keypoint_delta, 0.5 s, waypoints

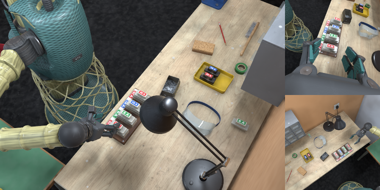R -169 1086 554, 38 74 55, 83 0 -56, 74. Camera 2148, -2 85 53, 100 3 0

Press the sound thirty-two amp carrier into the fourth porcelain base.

R495494493500500500500500500
